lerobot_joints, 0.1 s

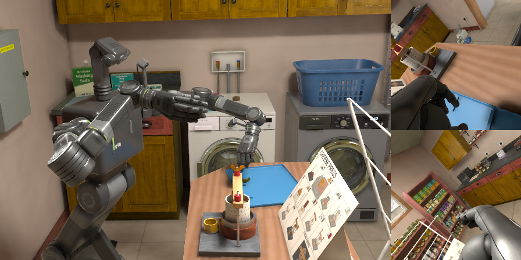R joints 98 50 -59 132 -145 93 -30, 475 -159 525, 80 57 -16, 59 -81 4, 96, tips 15 -12 123, 21 106 124, 4 106 125, -13 107 122, -28 104 102. L joints 75 68 -82 84 123 -75 -88, 428 349 103, 5 -3 -100, 9 100 -2, 17, tips 15 -24 124, 16 -69 125, 6 -44 75, -10 -40 66, -21 -39 60. Torso joints 350. Base. Camera 1035 -1310 874, -42 85 -32, 90 44 -3
{"right_j1.pos": 97.9, "right_j2.pos": 50.1, "right_j3.pos": -59.0, "right_j4.pos": 131.6, "right_j5.pos": -145.1, "right_j6.pos": 92.8, "right_j7.pos": -30.0, "right_grip.pos": 100, "right_thumb_x.pos": 15.0, "right_thumb_y.pos": -12.0, "right_thumb_z.pos": 123.1, "right_index_x.pos": 21.1, "right_index_y.pos": 105.6, "right_index_z.pos": 124.2, "right_middle_x.pos": 4.0, "right_middle_y.pos": 106.3, "right_middle_z.pos": 125.3, "right_ring_x.pos": -12.5, "right_ring_y.pos": 106.7, "right_ring_z.pos": 121.6, "right_little_x.pos": -28.2, "right_little_y.pos": 104.3, "right_little_z.pos": 102.2, "left_j1.pos": 75.0, "left_j2.pos": 68.3, "left_j3.pos": -82.2, "left_j4.pos": 84.4, "left_j5.pos": 123.4, "left_j6.pos": -75.0, "left_j7.pos": -87.6, "left_grip.pos": 18, "left_thumb_x.pos": 14.7, "left_thumb_y.pos": -24.1, "left_thumb_z.pos": 124.3, "left_index_x.pos": 15.6, "left_index_y.pos": -69.3, "left_index_z.pos": 125.4, "left_middle_x.pos": 6.2, "left_middle_y.pos": -43.6, "left_middle_z.pos": 74.7, "left_ring_x.pos": -9.7, "left_ring_y.pos": -40.3, "left_ring_z.pos": 66.3, "left_little_x.pos": -20.7, "left_little_y.pos": -38.9, "left_little_z.pos": 59.7, "t1.pos": 349.7, "forward.pos": 0.0, "left.pos": 0.0, "turn_left.pos": 0.0}

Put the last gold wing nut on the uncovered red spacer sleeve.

{"right_j1.pos": 98.1, "right_j2.pos": 50.1, "right_j3.pos": -58.9, "right_j4.pos": 131.5, "right_j5.pos": -145.0, "right_j6.pos": 92.9, "right_j7.pos": -30.1, "right_grip.pos": 100, "right_thumb_x.pos": 14.9, "right_thumb_y.pos": -12.0, "right_thumb_z.pos": 123.1, "right_index_x.pos": 21.1, "right_index_y.pos": 105.6, "right_index_z.pos": 124.3, "right_middle_x.pos": 3.9, "right_middle_y.pos": 106.3, "right_middle_z.pos": 125.3, "right_ring_x.pos": -12.6, "right_ring_y.pos": 106.7, "right_ring_z.pos": 121.6, "right_little_x.pos": -28.2, "right_little_y.pos": 104.3, "right_little_z.pos": 102.2, "left_j1.pos": 73.1, "left_j2.pos": 71.1, "left_j3.pos": -84.7, "left_j4.pos": 80.4, "left_j5.pos": 124.8, "left_j6.pos": -73.8, "left_j7.pos": -90.0, "left_grip.pos": 18, "left_thumb_x.pos": 14.8, "left_thumb_y.pos": -23.8, "left_thumb_z.pos": 124.5, "left_index_x.pos": 15.4, "left_index_y.pos": -69.6, "left_index_z.pos": 125.7, "left_middle_x.pos": 6.1, "left_middle_y.pos": -44.3, "left_middle_z.pos": 74.2, "left_ring_x.pos": -9.8, "left_ring_y.pos": -40.3, "left_ring_z.pos": 65.6, "left_little_x.pos": -21.1, "left_little_y.pos": -38.9, "left_little_z.pos": 59.9, "t1.pos": 348.6, "forward.pos": 0.0, "left.pos": 0.0, "turn_left.pos": 0.0}
